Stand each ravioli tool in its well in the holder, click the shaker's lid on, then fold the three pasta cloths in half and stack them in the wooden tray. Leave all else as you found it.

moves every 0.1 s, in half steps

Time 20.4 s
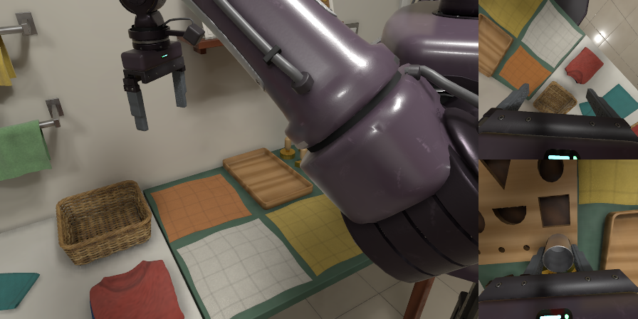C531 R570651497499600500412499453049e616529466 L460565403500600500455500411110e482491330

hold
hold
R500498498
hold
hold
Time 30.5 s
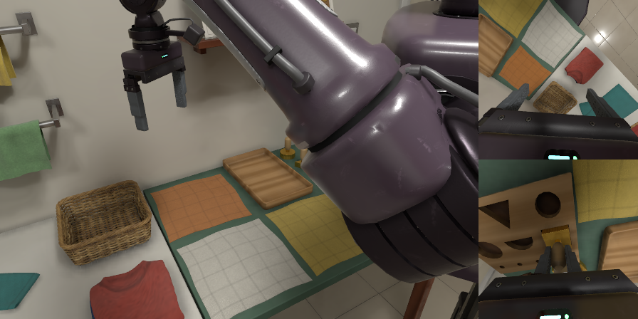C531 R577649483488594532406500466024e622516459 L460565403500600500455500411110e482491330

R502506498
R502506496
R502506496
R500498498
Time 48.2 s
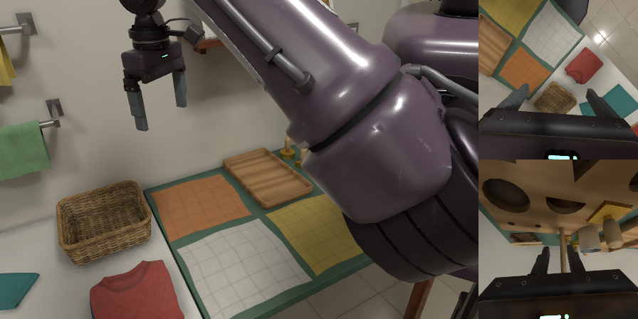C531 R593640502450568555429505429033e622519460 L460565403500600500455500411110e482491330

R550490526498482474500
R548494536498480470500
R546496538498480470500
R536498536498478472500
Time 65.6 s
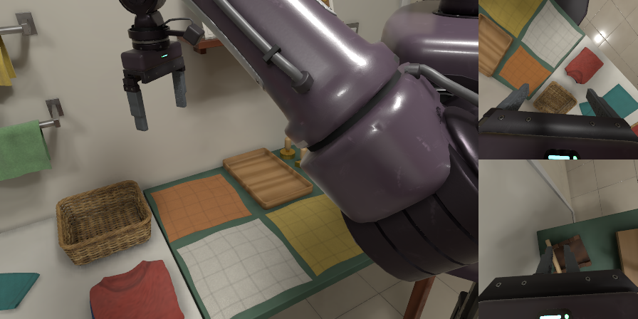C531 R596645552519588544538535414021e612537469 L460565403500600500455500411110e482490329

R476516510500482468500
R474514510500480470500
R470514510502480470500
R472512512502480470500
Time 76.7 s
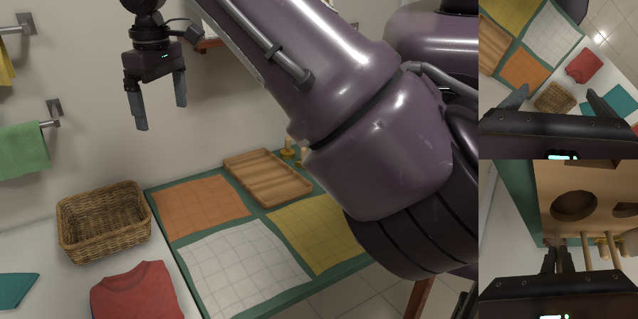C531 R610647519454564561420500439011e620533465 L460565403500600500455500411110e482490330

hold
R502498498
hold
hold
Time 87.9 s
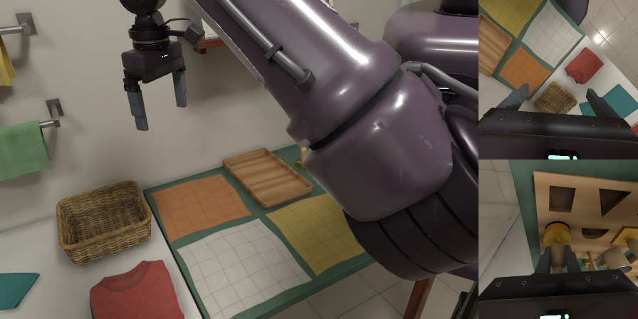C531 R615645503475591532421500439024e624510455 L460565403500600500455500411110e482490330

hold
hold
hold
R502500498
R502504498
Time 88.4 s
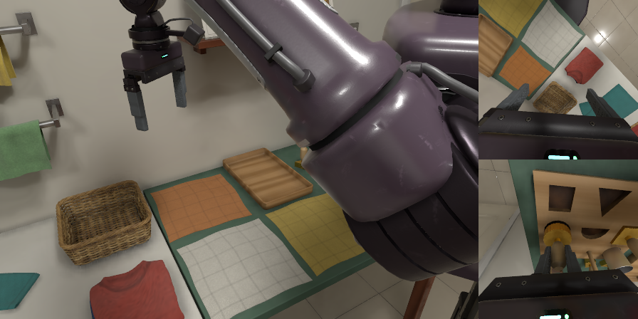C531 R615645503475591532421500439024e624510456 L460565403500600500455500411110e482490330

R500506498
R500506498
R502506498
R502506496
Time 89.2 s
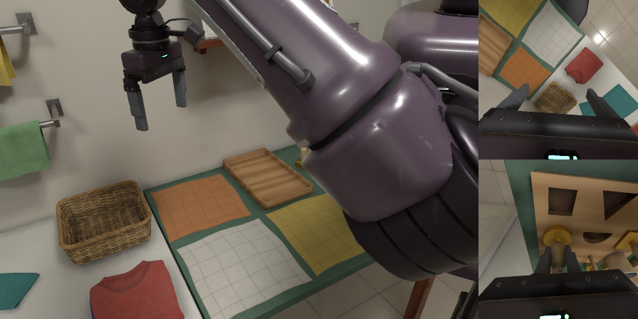C531 R614649503475591532421500439024e624513457 L460565403500600500455500411110e482490330

R502506498
R502506498
R500506496
R500506496
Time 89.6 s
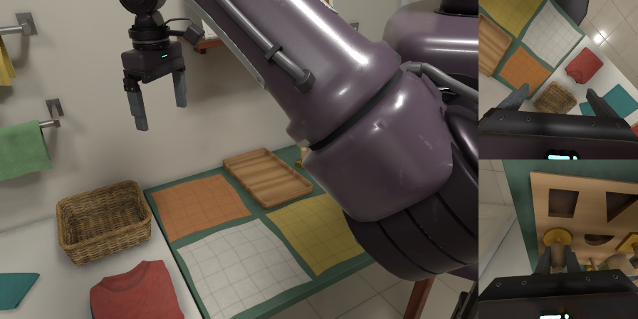C531 R615651503475591532421500439024e624515458 L460565403500600500455500411110e482490330

R500498496
hold
R502498498
hold
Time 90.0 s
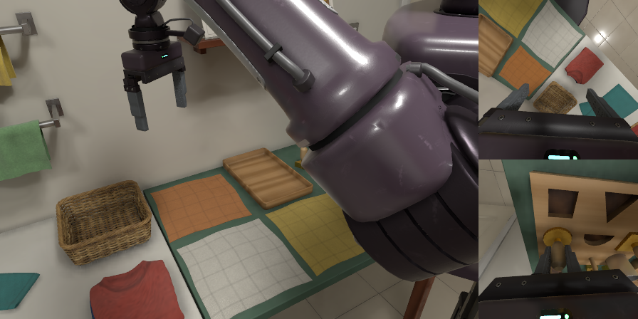C531 R615651503475591532421500439024e623515458 L460565403500600500455500411110e482490330

hold
hold
R500498496500500500522
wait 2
R502498498
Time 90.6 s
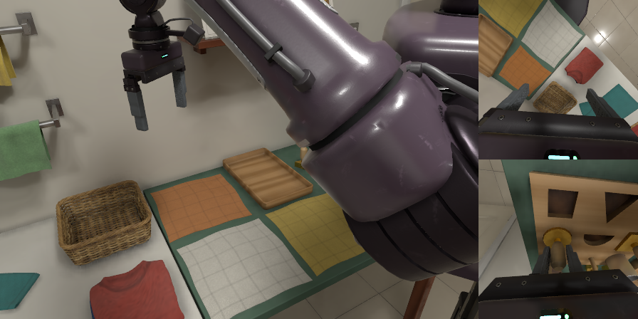C531 R614651503475591532421500439036e624515458 L460565403500600500455500411110e482490330

hold
hold
hold
hold
R504482494
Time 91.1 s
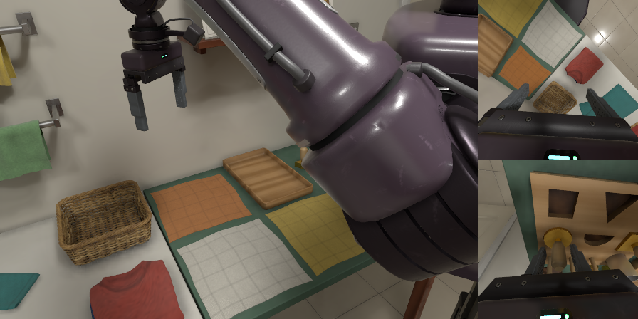C531 R615651503475591532421500439046e624515458 L460565403500600500455500411110e482490330

R506462488
R512442482
R514434476498504500500
R520448468494514498500
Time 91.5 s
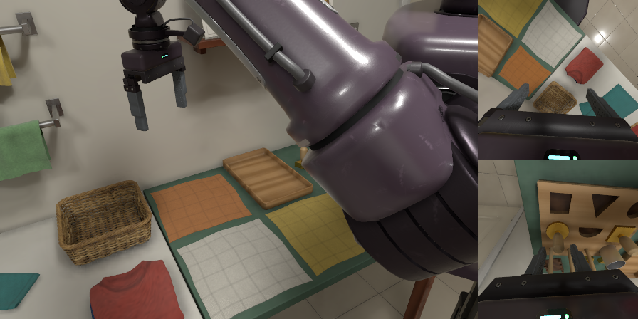C531 R617640500476592532420500440046e624504452 L460565403500600500455500411110e482490330

R524472462488522498500
R526490460484526498500
R526500460484528496500
R524500460484530496500
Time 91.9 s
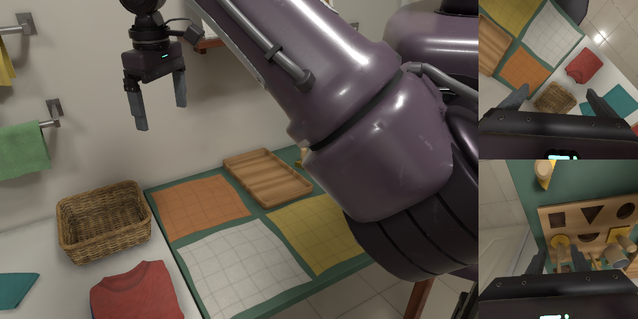C531 R623636490485596525409497459046e623498449 L460565403500600500455500411110e482490330

R524500458484530496500
R524498458486528496500
R524498458486528496500
R524500458484528496500
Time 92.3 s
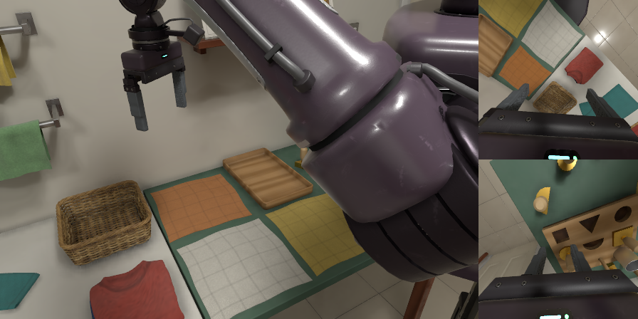C531 R628636481493598516402496481046e623496447 L460565403500600500455500411110e482490330

R526500458484528496500
R524500458484528496500
R524500458484528496500
R524502454484528496500
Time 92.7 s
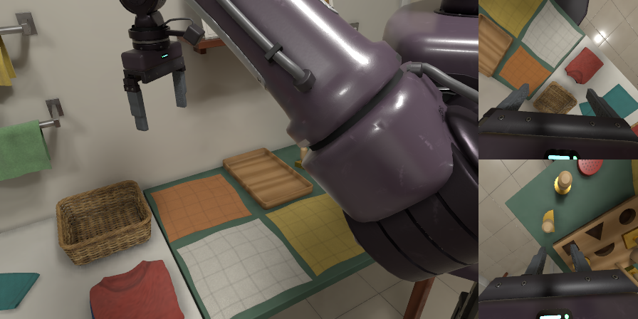C531 R634637473498600505400498503046e623495446 L460565403500600500455500411110e482490330

R524506450486526496500
R522514456492516498500
R518518468
R510510482
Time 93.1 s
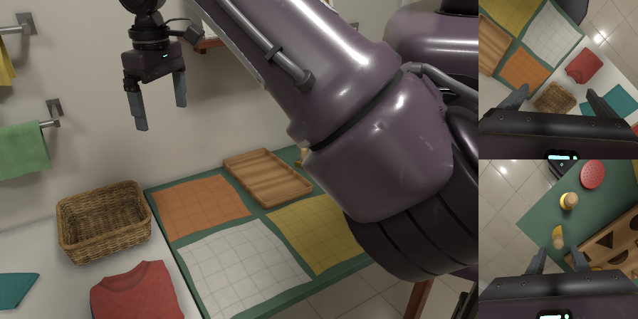C531 R638640465500600500401500513046e624497447 L460565403500600500455500411110e482490330

hold
hold
hold
R500510498
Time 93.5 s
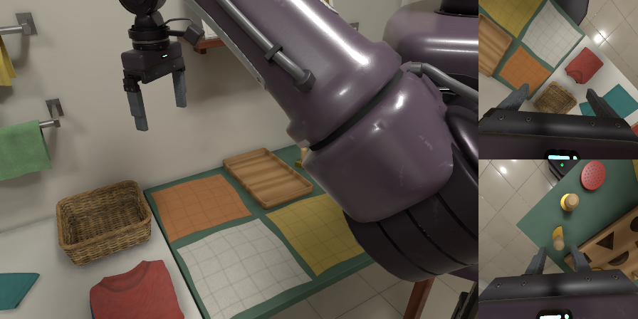C531 R638640464500600500401500513046e624497447 L460565403500600500455500411110e482490330

R500524498
R500540498
R500548498
R500540498
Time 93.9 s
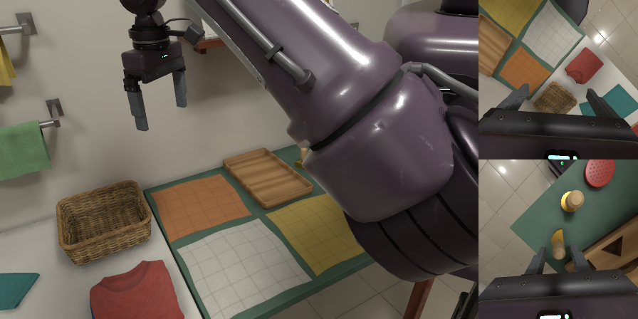C531 R638649465500600500401500513046e625505451 L460565403500600500455500411110e482490330

R500528500
R500512496
R500502496
hold
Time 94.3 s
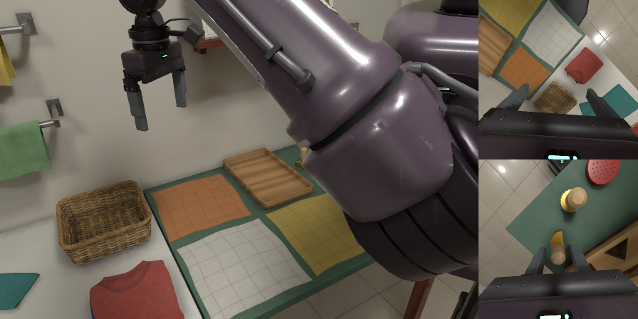C531 R637652465500600500401500513046e625508453 L460565403500600500455500411110e482490330

R502498498500500500460
R500498498500500500460
R500498498500500500460
hold
R502498498500500500460
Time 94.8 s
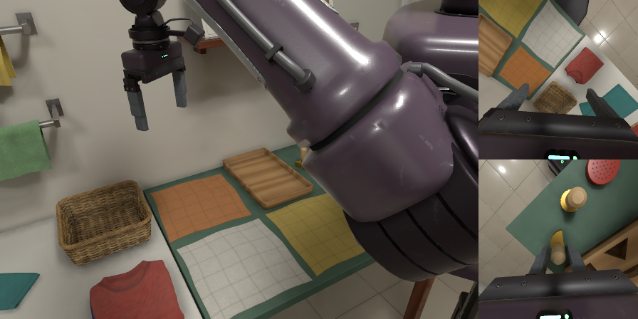C531 R637652465500600500401500513029e625508453 L460565403500600500455500411110e482490330

R500500498500500500471
R500500496
hold
hold
hold
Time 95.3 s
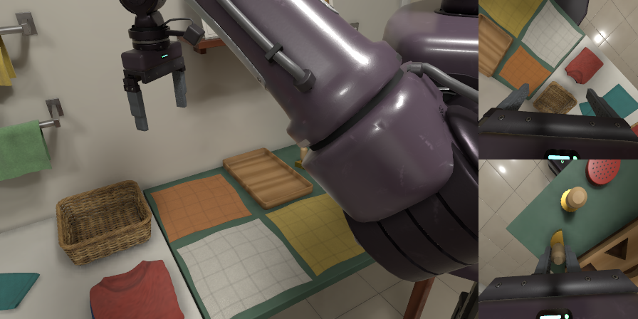C531 R638652465500600500401500513024e625508453 L460565403500600500455500411110e482490330

R500482498
R500462498
R500440498500496500500
R496430498500490500500
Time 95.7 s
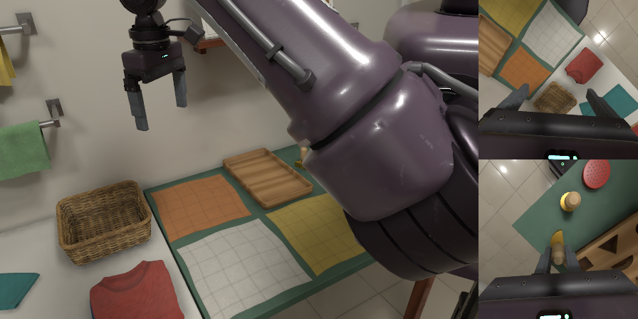C531 R637643465500600500401500511024e625501450 L460565403500600500455500411110e482490330

R490450502500480500500
R484480506500472500500
R482496508500468500500
R482498508500466500500
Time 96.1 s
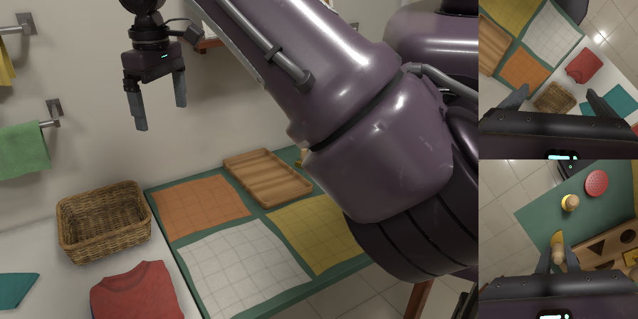C531 R633638466500600500401500489024e621495448 L460565403500600500455500411110e482490330

R480498506500466500500
R480498504500468500500
R480496504500468500500
R480496506502466502500
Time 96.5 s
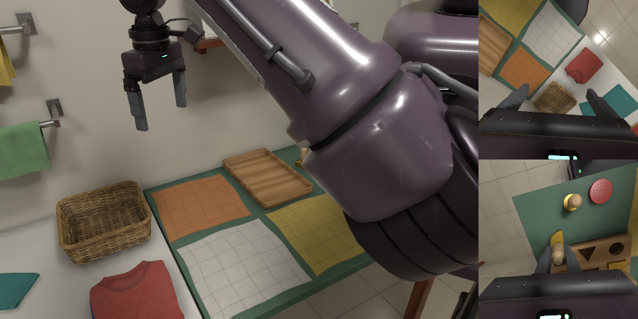C531 R629638468500600500407500464024e619495449 L460565403500600500455500411110e482490330

R482498506502466500500
R480498506500468500500
R480498506500468500500
R482496506500466500500
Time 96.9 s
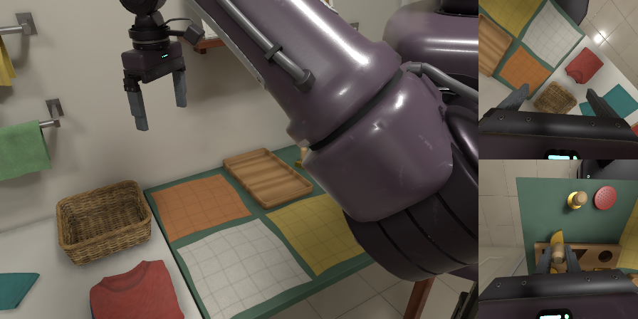C531 R624638470500600500419500441024e617495450 L460565403500600500455500411110e482490330

R482496506500466500500
R482496506500466500500e482500512
R480498506500468500500
R480498506500468500500
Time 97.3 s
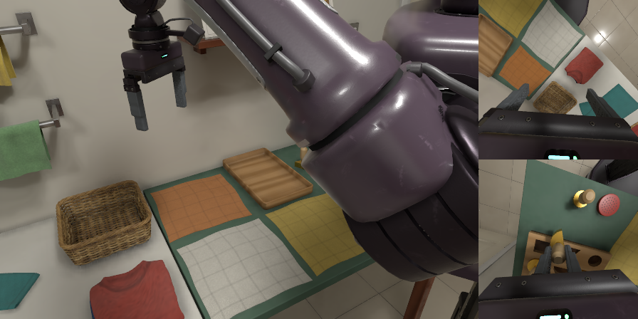C531 R620638472500600500435500424024e613494452 L460565403500600500455500411110e482490330

R480498506500466500500
R482496506500466500500
R482496504500466500500
R480496506500468502500
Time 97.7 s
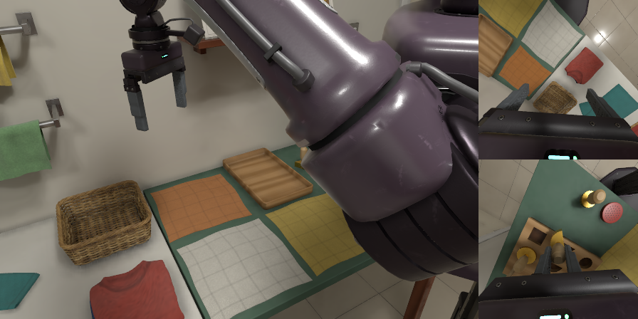C531 R615637474501600500460500409024e611494453 L460565403500600500455500411110e482490330

R480498506500468502500
R482498508502466500500
R480498512502466500500
R476498516500468500500
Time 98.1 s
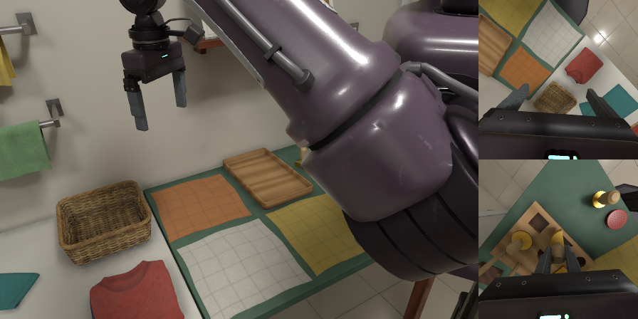C531 R611637476500600500481500402024e609494455 L460565403500600500455500411110e482490330

R476500518500468500500
R478500522500466500500
R478500522500466500500
R478500520500468500500
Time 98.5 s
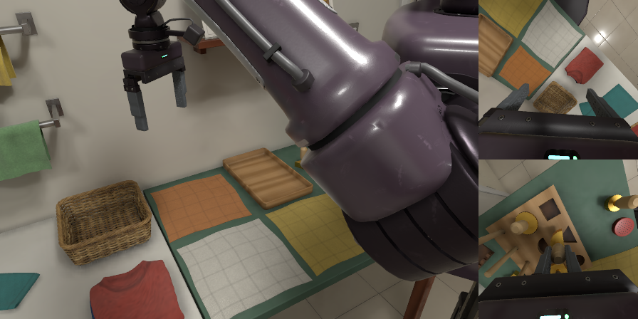C531 R605638482500600500510500401024e607495457 L460565403500600500455500411110e482490330

R476498520502468500500
R476500522502466500500
R476504524500466500500
R476510524500470500500
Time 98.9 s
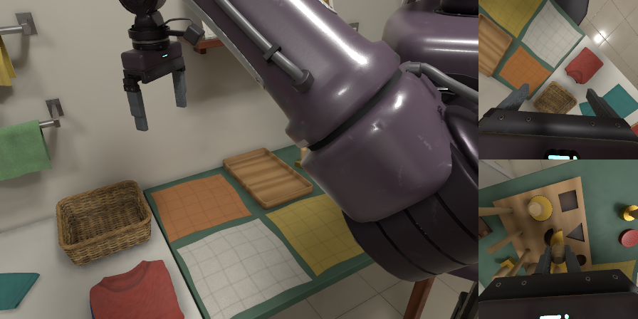C531 R599639487500600500535500406024e604497459 L460565403500600500455500411110e482490330

R482520522500482500500e488528522
R490526516500494500500e494534522
R494516508
hold
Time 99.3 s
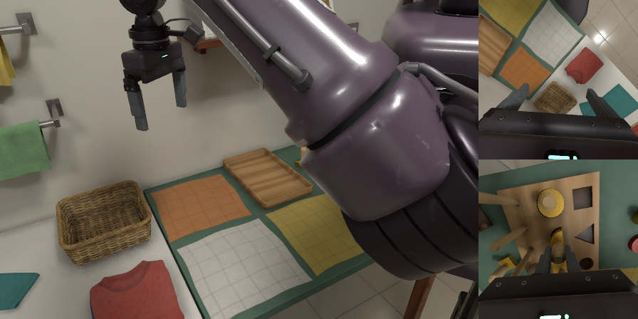C531 R597643491500600500540500408024e603502462 L460565403500600500455500411110e482490330

hold
R502496496
hold
hold
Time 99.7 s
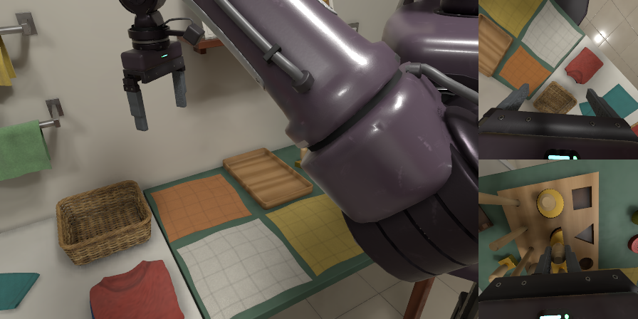C531 R597643490501600500540500408024e603502462 L460565403500600500455500411110e482490330

R500500498500498500500
R500502500
R502502502
R502504500
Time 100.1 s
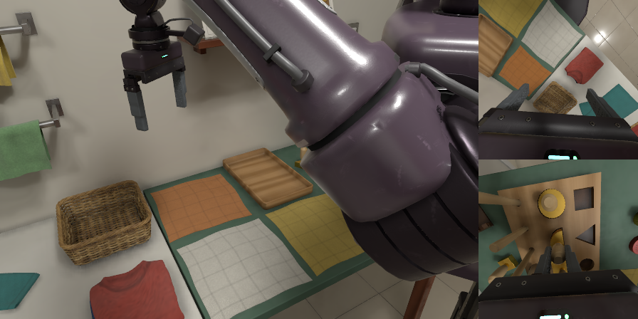C531 R597644491501600500541500409024e603503463 L460565403500600500455500411110e482490330

R500506498
R500508498
R500508498
R500506498
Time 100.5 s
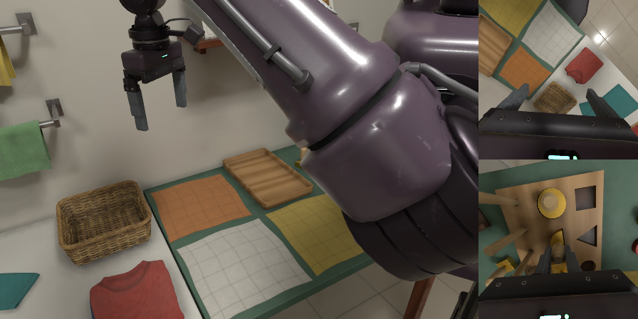C531 R597646491501600500541500409024e604505464 L460565403500600500455500411110e482490330

R502506498
R502506498
R502506498
R502506498
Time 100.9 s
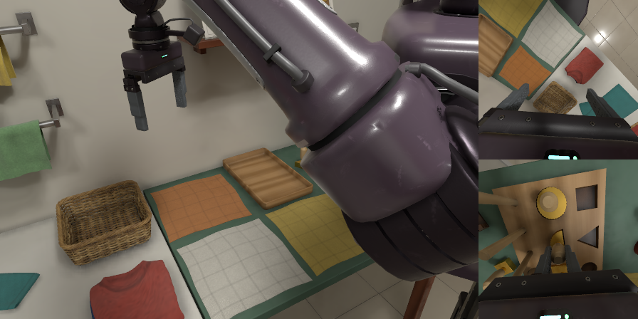C531 R597648491500600500541500409024e604507464 L460565403500600500455500411110e482490330

R500508496
R500508496
R500498498
hold
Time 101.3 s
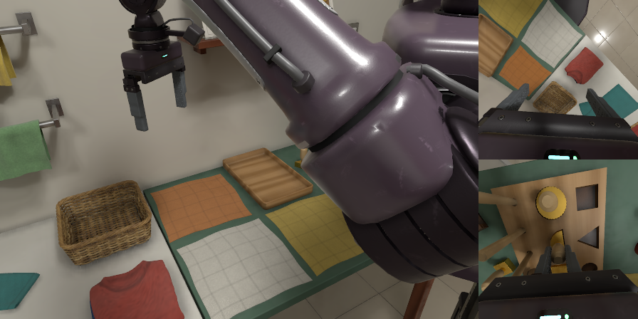C531 R597649491501600500541500409024e605508465 L460565403500600500455500411110e482490330

R502498498
hold
hold
hold
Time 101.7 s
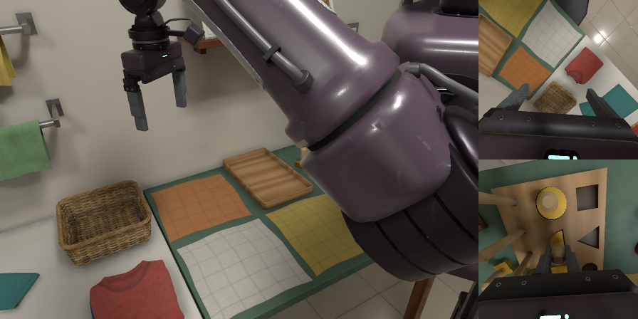C531 R597649491501600500541500409024e605507465 L460565403500600500455500411110e482490330

R500498496500500500518
hold
hold
hold
R502498498
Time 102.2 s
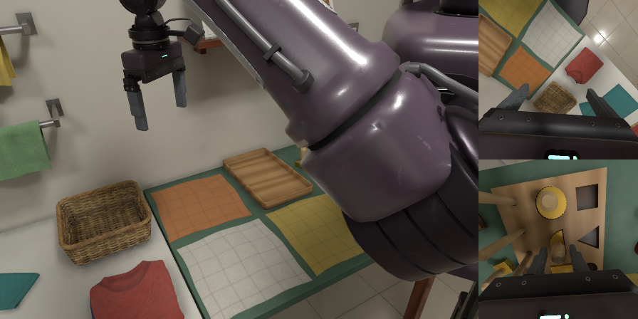C531 R597649491501600500541500409042e605507465 L460565403500600500455500411110e482490330

hold
hold
hold
R500480498
R500460498
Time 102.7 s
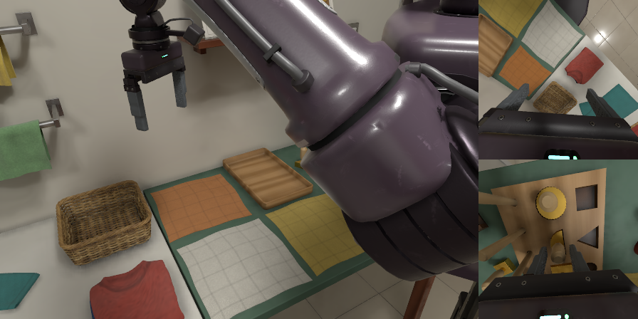C531 R597647491501600500541500409042e604506464 L460565403500600500455500411110e482490330

R498438498
R494426494500504502500
R480442490502516504500
R464470488502526506503
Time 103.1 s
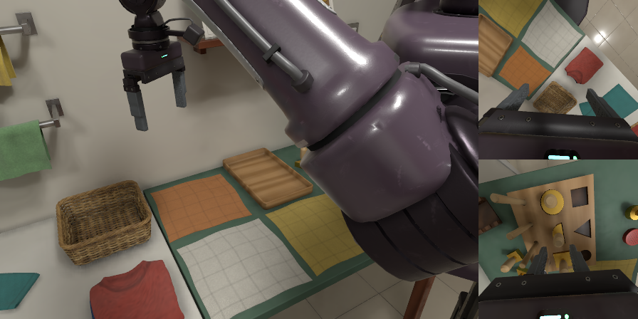C531 R595634490499600501536501407042e603495457 L460565403500600500455500411110e482490330

R458488488500532508500
R456494488500534508500
R454496486500534508500
R454496486500534508504e506506502
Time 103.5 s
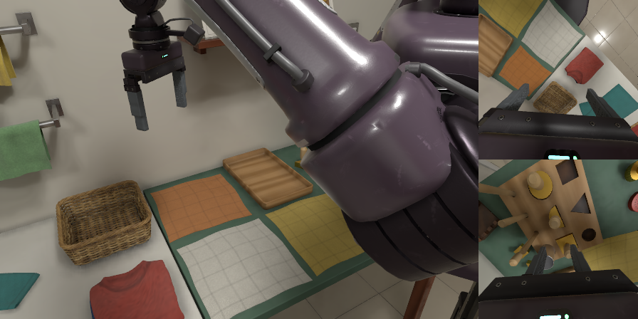C531 R585632488494600502511503401045e607494456 L460565403500600500455500411110e482490330

R454496488502532506500
R454498496502532506500
R450504514500534508500
R450510532500534508500
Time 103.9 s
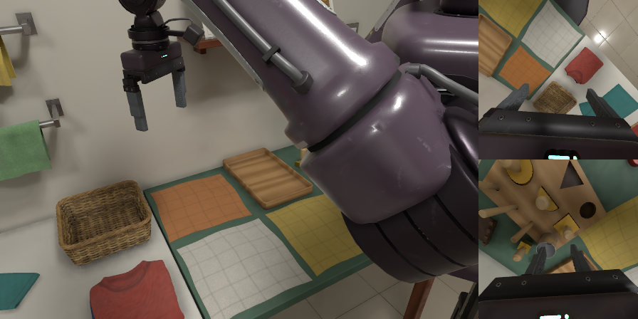C531 R574633488489599505485503401046e608497457 L460565403500600500455500411110e482490330

R450514542502532508500
R448514542502532508500
R446512540502534508500
R448510540502534506500
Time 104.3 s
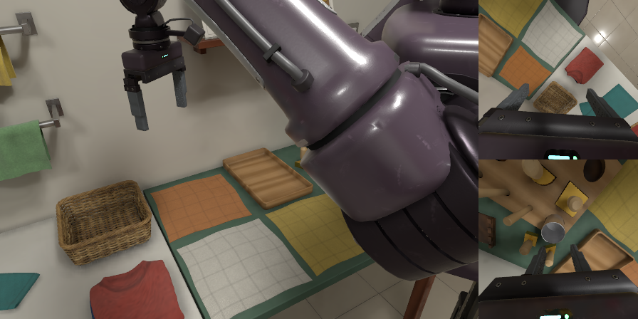C531 R562636498485598509460502408046e610508463 L460565403500600500455500411110e482490330

R450516544502530506500
R452522548500524506500
R466524540500514504500
R482520530
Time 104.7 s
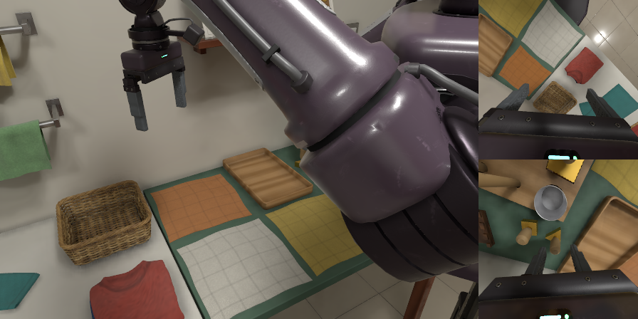C531 R552641508483598511444500417046e611523468 L460565403500600500455500411110e482490330

R494510514
hold
hold
hold
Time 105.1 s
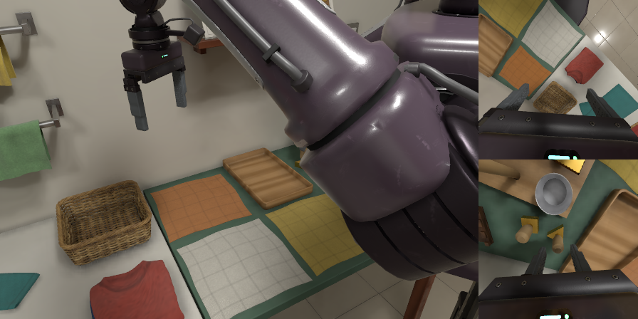C531 R551643510483598512444500417046e611526468 L460565403500600500455500411110e482490329

hold
hold
R500510500
R498522500
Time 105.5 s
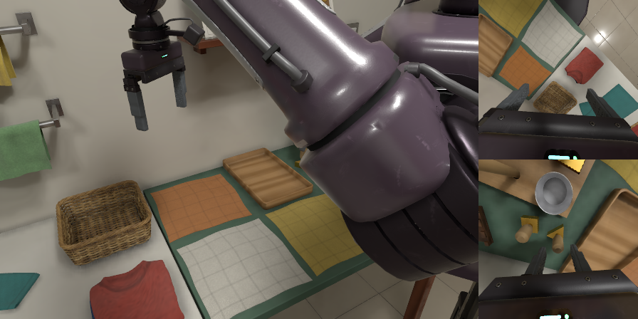C531 R551643511483598512444500417046e611528468 L460565403500600500455500411110e482490330

R496534502
R496540504
R496536502
R498526500
